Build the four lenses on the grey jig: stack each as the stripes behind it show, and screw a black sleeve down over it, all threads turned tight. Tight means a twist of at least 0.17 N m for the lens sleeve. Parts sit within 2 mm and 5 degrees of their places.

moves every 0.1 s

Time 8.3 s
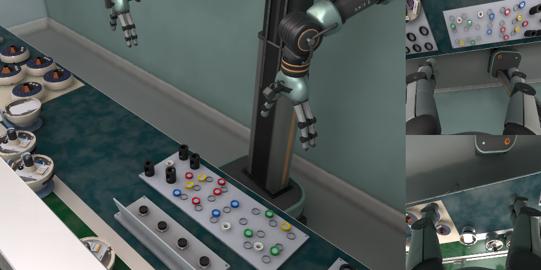C537 R432657598500600500557500418126t500425646i512574647m488574647e494624641 L551649456500600500443500582126t500575645i512426647m488426647e617556485

R500499501 L501498502
B499502497
B498507489
R501500502 B497514478
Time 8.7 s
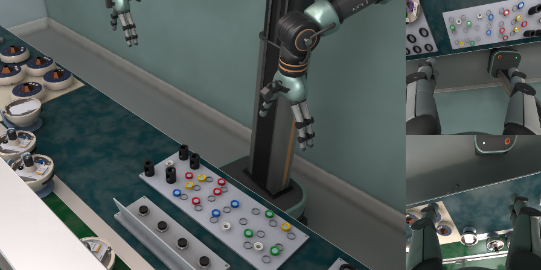C537 R433657600500600500555500417126t500425646i512574647m488574647e495624641 L549649455500600500445500583126t500575645i512426647m488426647e616556484

R502499501 B495521465
B493527455
B492533445
B491539437
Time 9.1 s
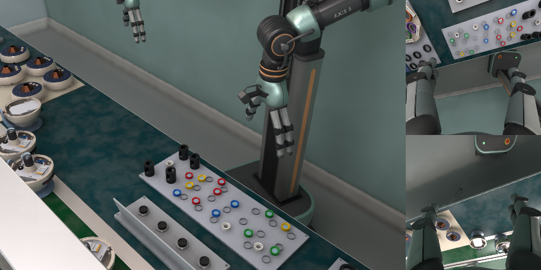C537 R442657609500600500543500410126t500425646i512574647m488574647e507624641 L537649449500600500457500590126t500575645i512426647m488426647e608556470

B490543430
B490546425
B490548421
L500499501 B490551416
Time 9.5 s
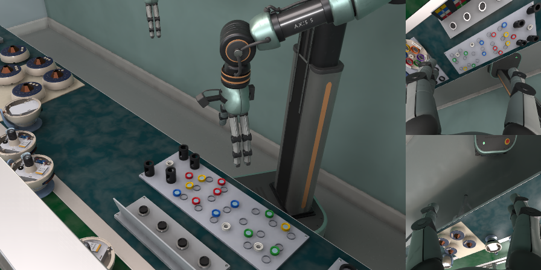C537 R458657619500600500522500403126t500425646i512574647m488574647e528624637 L516649442500600500478500597126t500575645i512426647m488426647e590556448

B489550417
B490551417
B490548421
B490546425
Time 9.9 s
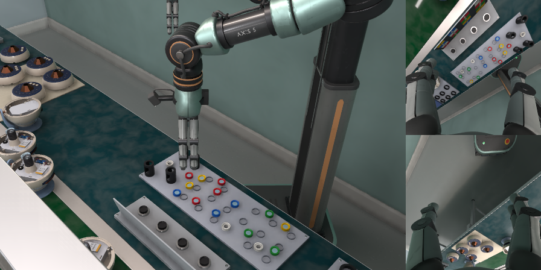C537 R477657626500600500499500400126t500425646i512574647m488574647e550624627 L492649440500600500501500600126t500575645i512426647m488426647e566557429

B491541432
B492536440
B493530448
B493525458
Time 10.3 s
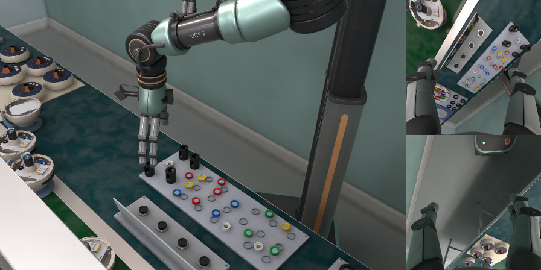C537 R491657628500600500482500402126t500425646i512574647m488574647e564624617 L475649443500600500518500598126t500575645i512426647m488426647e544557419

B495519469
B497512480
hold
hold
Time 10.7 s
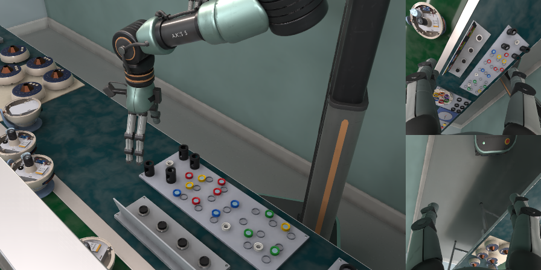C537 R496657628500600500477500403126t500425646i512574647m488574647e569624612 L470649444500600500523500597126t500575645i512426647m488426647e536557416

hold
hold
hold
hold
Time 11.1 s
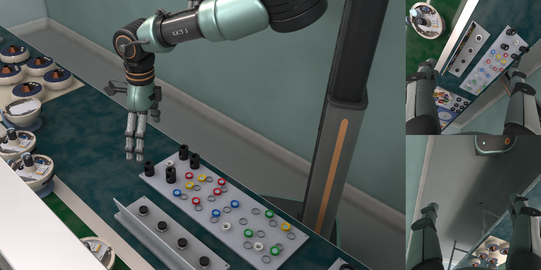C537 R495657629500600500477500403126t500425646i512574647m488574647e569624612 L470649445500600500523500597126t500575645i512426647m488426647e536557416

hold
hold
hold
hold
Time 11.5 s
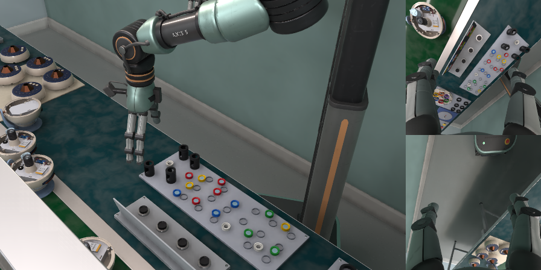C537 R496657629500600500477500403126t500425646i512574647m488574647e569624612 L470649444500600500523500597126t500575645i512426647m488426647e537557416

L507501503500507500500t500492500i500509500m500509500e491480500
L510503504500513500500t500488500i500512500m500512500e483467502
L508502504500510500500t500489500i500511500m500511500e486475503
L504500503500504500500t500491499i500511499m500511499e494492501
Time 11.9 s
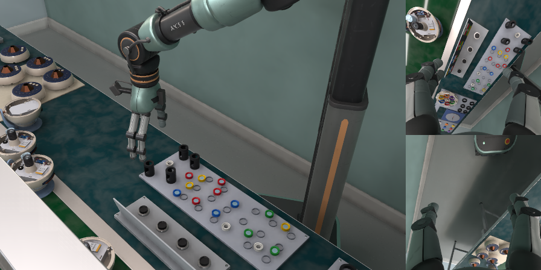C537 R495657629500600500477500403126t500425646i512574647m488574647e569624612 L473651446500600500534500594108t500564646i512438647m488438647e532548416

L502499501t500493500i500511500m500511500e499499500
Lt500494500i500511500m500511500
Lt500494500i500505500m500505500
Lt500493500i500505500m500505500
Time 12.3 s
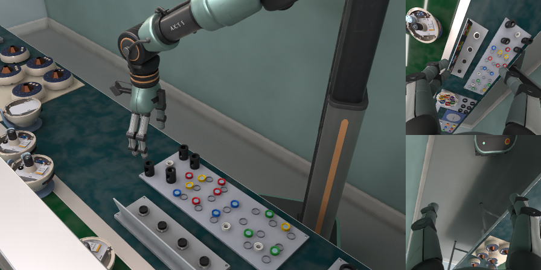C537 R496657629500600500477500403126t500425646i512574647m488574647e569624612 L473651446501600500535500594090t500556646i512449647m488449647e532548416

Lt500493500
Lt500496501i500508500m500508500
Lt500482500i500518499m500518499
Lt500501500i500501500m500501500
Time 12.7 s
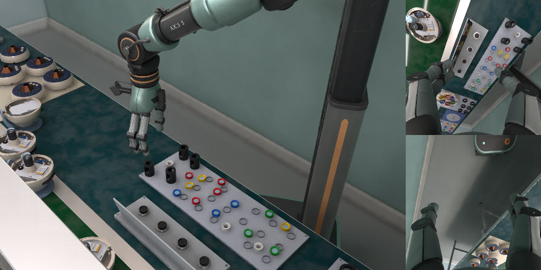C537 R495657629500600500477500403126t500425646i512574647m488574647e569624612 L473651446501600500535500594067t500544646i512460646m488460646e532548416

Lt500501499i500496500m500496500
L503499501500501500500t500506499
L506502501500504500500
L509505502500508500500
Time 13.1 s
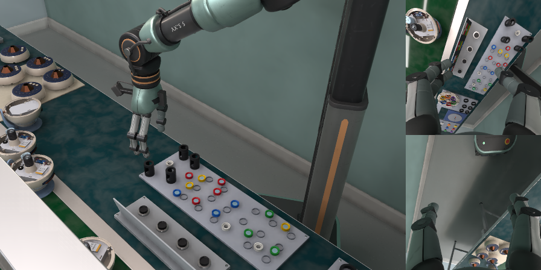C537 R495657629500600500477500403126t500425646i512574647m488574647e569624612 L474652446501600500538500592079t500549645i512453647m488453647e532548416

L512507502500512499500e506508499
L514509503500516499500e508511498
L517512503500519499500e510514498
L519514504501522499500e512515498
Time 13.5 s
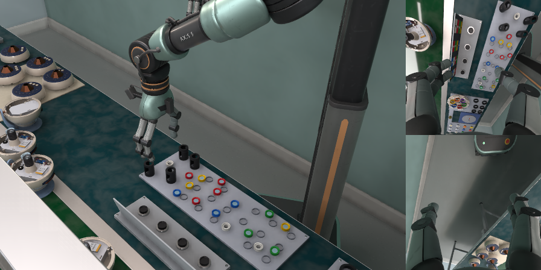C537 R495657629500600500477500403126t500425646i512574647m488574647e569624612 L479657447502600500559499580079t500549645i512453647m488453647e535552416

L521515506501525499500e513517498
L522516507501528500500e515518499
L524517508501530500500e517520499
L525517508501531499500e518521500
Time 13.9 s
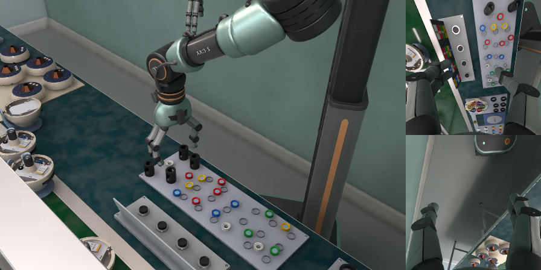C537 R495657629500600500477500403126t500425646i512574647m488574647e569624612 L488664450503600500587497550079t500549645i512453647m488453647e541559415

L525517509501532500500e519521501
L525516510501532500500
L525515511501533500500
L525514511501533500500
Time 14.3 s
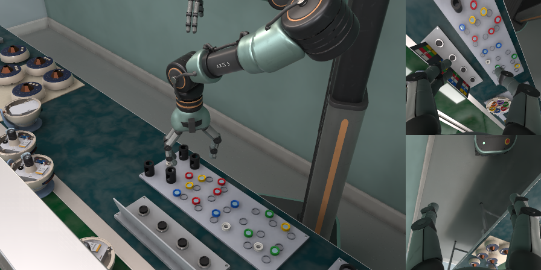C537 R496657629500600500477500403126t500425646i512574647m488574647e569624612 L498671454504600500600496506079t500549645i512453647m488453647e550568416

L523512511501532501500
L522511511501531501500
L520510511501529501500
L519509510501527501500
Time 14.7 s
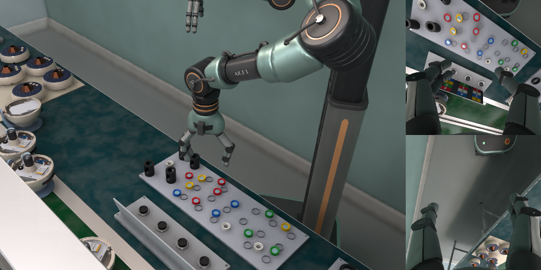C537 R496657629500600500477500403126t500425646i512574647m488574647e569624612 L506676458502600501593498463079t500549645i512453647m488453647e559575418

L517507509500524501500
L515505508500521501500
L513504508500519501500
L510503506500515501500
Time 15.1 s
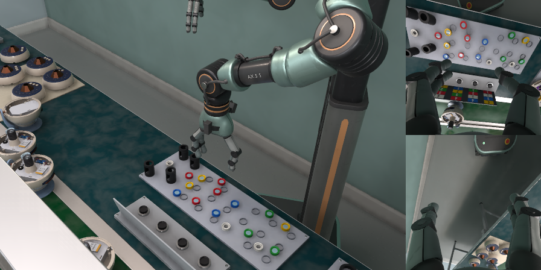C537 R496657629500600500477500403126t500425646i512574647m488574647e569624612 L511679461501600500578499438079t500549645i512453647m488453647e565579421

L508502505500512501500
L506501504500508501500
L504500502500505501500
hold
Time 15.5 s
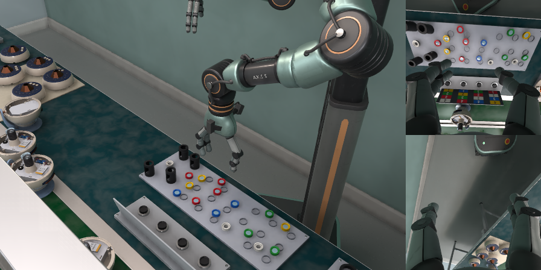C537 R495657629500600500477500403126t500425646i512574647m488574647e569624612 L513680462500600500571500430079t500549645i512453647m488453647e568581422

hold
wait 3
L502498501
hold
hold
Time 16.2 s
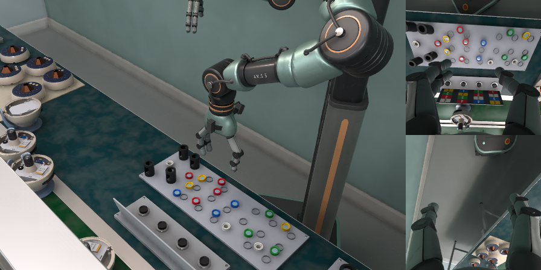C537 R495657629500600500477500403126t500425646i512574647m488574647e569624612 L513679463500600500571500430079t500549645i512453647m488453647e568580421

hold
L501504500t500491500i500508500m500508500
L501512500t500487500i500512500m500512500
L501524501i500512500m500512500
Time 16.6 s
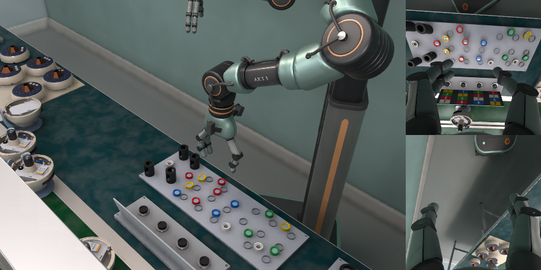C537 R495657629500600500477500403126t500425646i512574647m488574647e569624612 L513682462500600500571500430067t500542646i512458647m488458647e571584424

L502535501t500489500i500512500m500512500
L502547502i500507500m500507500
L501555505499499500500t500491498i500507499m500507499
L502554515499497500500t500497500i500503500m500503500
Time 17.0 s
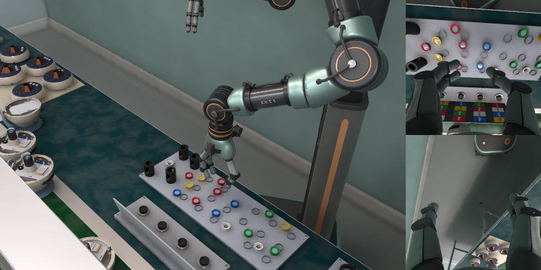C537 R496657629500600500477500403126t500425646i512574647m488574647e569624612 L513700463500600500572500430045t500531645i512469647m488469647e579603442

L502543525500496500500t500495499i500504499m500504499
L502529525500496501500t500484496i500513497m500513497
L502517520500496501500t500498500i500502500m500502500
L502508510t500488497i500510498m500510498
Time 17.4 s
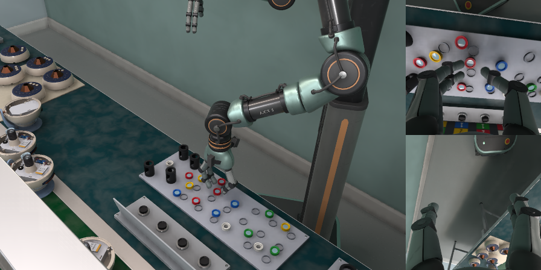C537 R495657629500600500477500403126t500425646i512574647m488574647e569624612 L514714472500600500575500434026t500520643i512477645m488477645e580614458

L501502503t500507503i500496502m500496502
L501499500500500500500t500506502
hold
hold
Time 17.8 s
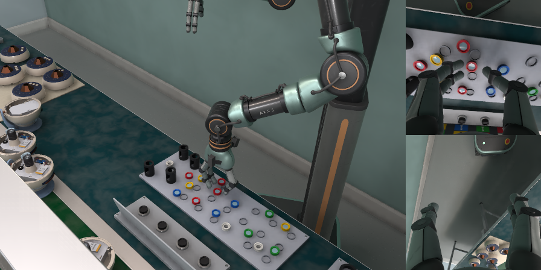C537 R496657629500600500477500403126t500425646i512574647m488574647e569624612 L514715473500600500576500435035t500526645i512474647m488474647e580614459

hold
hold
L501500500
L500502499
L500504499
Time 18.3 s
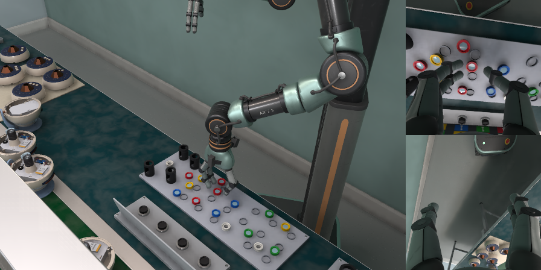C537 R496657629500600500477500403126t500425646i512574647m488574647e569624612 L514716473500600500576500435036t500527645i512474647m488474647e580615460

L501505500
L501505500
L501505500
L501505500
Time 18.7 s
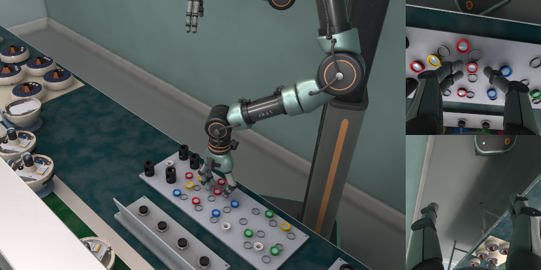C537 R495657629500600500477500403126t500425646i512574647m488574647e569624612 L514718473500600500576500435036t500527645i512474647m488474647e579615461

L501505500
L500505500
L501499500
hold
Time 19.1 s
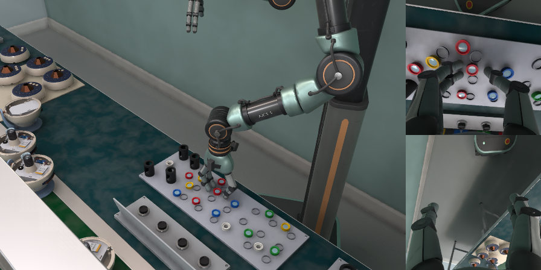C537 R496657629500600500477500403126t500425646i512574647m488574647e569624612 L514719473500600500576500435037t500528645i512474647m488474646e578616461

hold
hold
hold
Lm500499500
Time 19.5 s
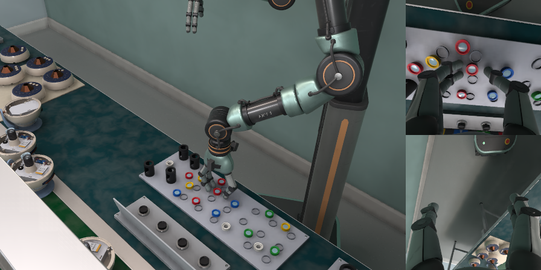C537 R495657629500600500477500403126t500425646i512574647m488574647e569624612 L514719473500600500576500435037t500528645i512474647m488474647e579616461

Lt500495500i500505500m500505500
Lt500488500i500512500m500512500
Lt500488500
Lt500497499i500503499m500503499
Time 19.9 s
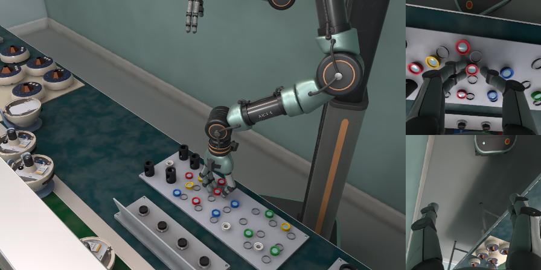C537 R495657629500600500477500403126t500425646i512574647m488574647e569624612 L514719473500600500576500435020t500519646i512482647m488482647e578616461

Lt500497499i500503499m500503499
L501501500t500496499i500503499m500503499
L501502500
hold
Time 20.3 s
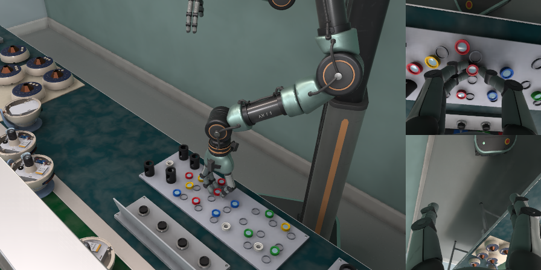C537 R496657629500600500477500403126t500425646i512574647m488574647e569624612 L514719473500600500576500435017t500518645i512483646m488484646e578616461

hold
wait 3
L501500500
L501497500
L500492498
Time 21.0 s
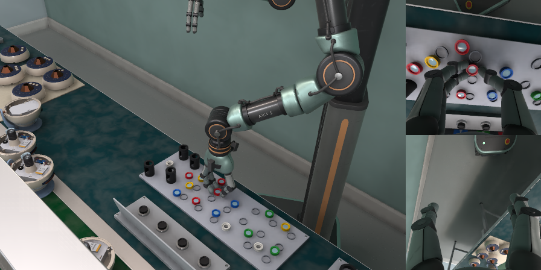C537 R496657629500600500477500403126t500425646i512574647m488574647e569624612 L514719473500600500576500435016t500517645i512483646m488484646e579616461

L499485490
L497481479
L495485461
L492490446
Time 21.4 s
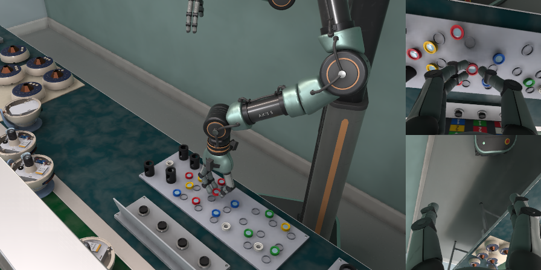C537 R496657629500600500477500403126t500425646i512574647m488574647e569624612 L512713464500600500576500435016t500517645i512483646m488484646e578611451

L491495437
L490498434
L490499436
L490499436
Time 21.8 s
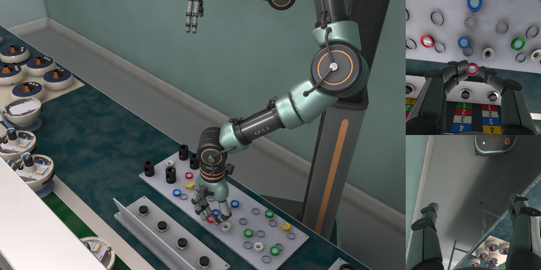C537 R495657629500600500477500403126t500425646i512574647m488574647e569624612 L508712438500600501576500435016t500517645i512483646m488484646e569601437

L491500438
L492501444
L494502456
L497502474
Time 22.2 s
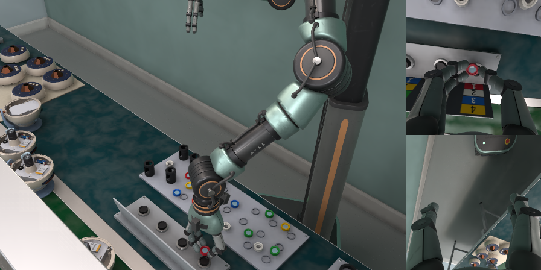C537 R495657629500600500477500403126t500425646i512574647m488574647e569624612 L505713414500600501576501435016t500517645i512483646m488484646e559599434

L500500489
L501499497
hold
L501499501499500500500
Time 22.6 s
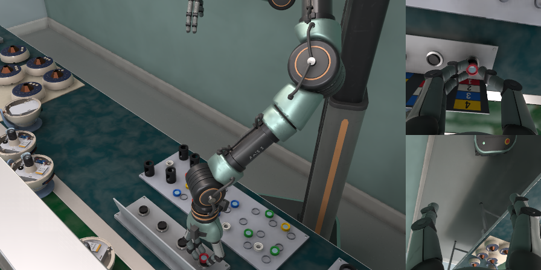C537 R496657629500600500477500403126t500425646i512574647m488574647e569624612 L504713411500600501576500435016t500517645i512483646m488484646e557600434

hold
hold
L502501502
L502502504
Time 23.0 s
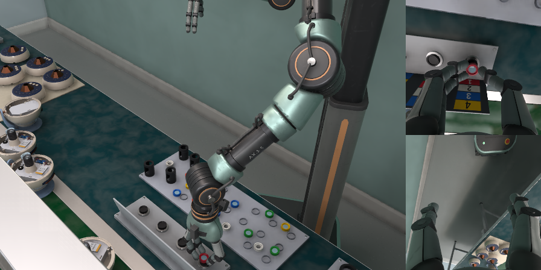C537 R495657629500600500477500403126t500425646i512574647m488574647e569624612 L504713411500600500576500435016t500517645i512483646m488484646e558600434

L502504503
L501504502
hold
L501500500
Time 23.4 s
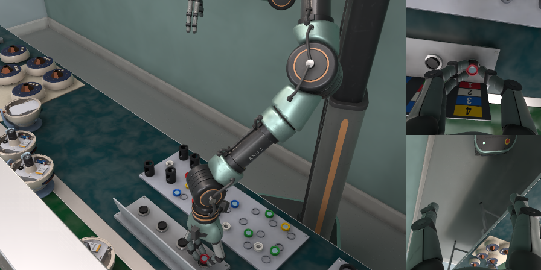C537 R496657629500600500477500403126t500425646i512574647m488574647e569624612 L505715412500600500576500435016t500517645i512484646m488484646e557601436

L501500500
hold
hold
L501499501500499500500t500498499m500502500
L501499501500498500500t500499500i500501500m500501500
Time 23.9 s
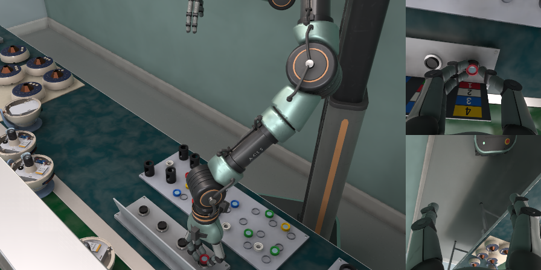C537 R496657629500600500477500403126t500425646i512574647m488574647e569624612 L505715412500600500576500435016t500517645i512484646m488484646e557602436

Lt500501500i500499500m500499500
Lt500502500i500498500m500498500
Lt500504500i500496500m500496500
L501497500t500505500i500495500m500495500
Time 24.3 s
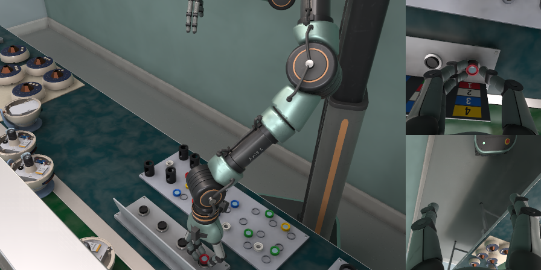C537 R495657629500600500477500403126t500425646i512574647m488574647e569624612 L505715412500600500577500436020t500519646i512482647m488482647e557602436

L503491501500502500500t500508500i500492500m500492500
L506485502500505500500t500507500i500493500m500493500
L518478505500516500500
L531475510500528501500
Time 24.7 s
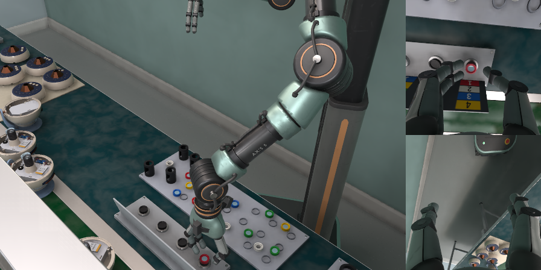C537 R495657629500600500477500403126t500425646i512574647m488574647e569624612 L507710413500600500570499429036t500527646i512474647m488474647e561596431

L545482516500541500500
L552495519501548500500
L553510520501551500500
L549521518500547500500
